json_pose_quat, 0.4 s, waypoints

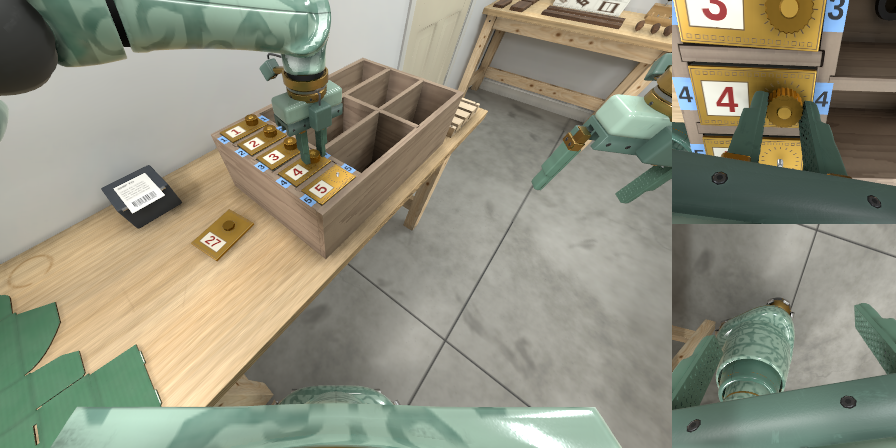R 427 -373 237, 0 1 -100, -21 -98 -1, 110. L 569 46 187, 1 0 -100, 61 -79 1, 27. Base. Head 0 54. Camera 172 0 499, 58 0 -81, 0 -100 0
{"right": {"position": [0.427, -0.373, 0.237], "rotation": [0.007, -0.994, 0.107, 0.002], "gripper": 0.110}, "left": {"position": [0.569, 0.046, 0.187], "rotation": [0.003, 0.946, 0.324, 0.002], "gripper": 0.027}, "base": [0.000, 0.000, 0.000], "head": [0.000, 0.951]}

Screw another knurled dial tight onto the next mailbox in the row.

{"left": {"position": [0.569, 0.047, 0.186], "rotation": [0.003, 0.995, -0.097, 0.001], "gripper": 0.000}}
